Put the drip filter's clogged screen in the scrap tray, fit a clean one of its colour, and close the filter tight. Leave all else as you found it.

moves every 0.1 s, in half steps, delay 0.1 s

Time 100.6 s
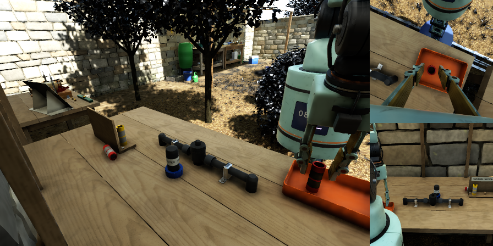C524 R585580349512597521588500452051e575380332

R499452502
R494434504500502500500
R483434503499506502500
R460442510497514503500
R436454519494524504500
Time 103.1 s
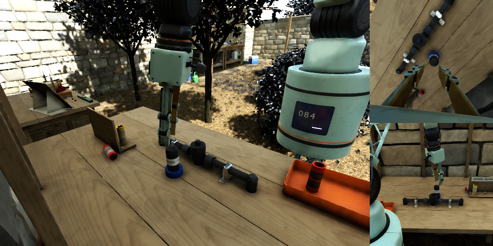C524 R479563380483598505470499405051e535370392

R397498527509536515500
R397498527509536515500
R399502528509536515500
R399508528509536515500
R399520528509536515500
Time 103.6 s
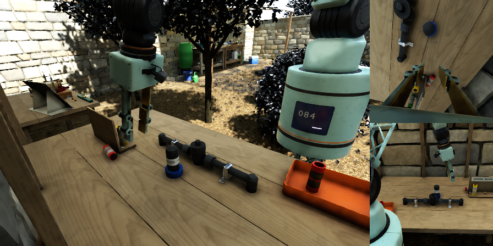C524 R452564387478596518440501420051e525380393

R401530529511536514500
R414548524510530511500
R430562518510524511500
R457562513507514510500
R478552505503506508500
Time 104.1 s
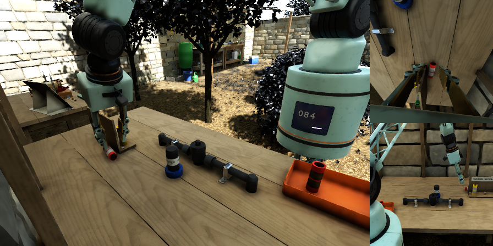C524 R433577393479593530421502438051e511399389

R492530503
hold
hold
hold
R498502499
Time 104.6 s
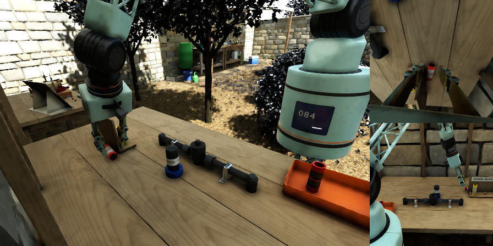C524 R432581393476592531421500439051e509402388

hold
hold
R494518504
R489536510
R487546514
R489542515
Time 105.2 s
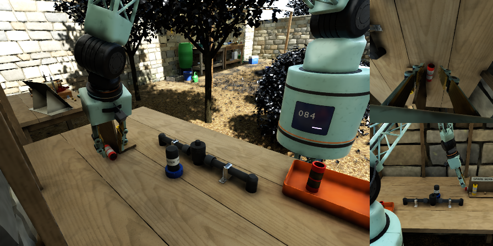C524 R430586395477592531421500439051e505407389

R492534512
R494526508
R497512503
hold
R500500500
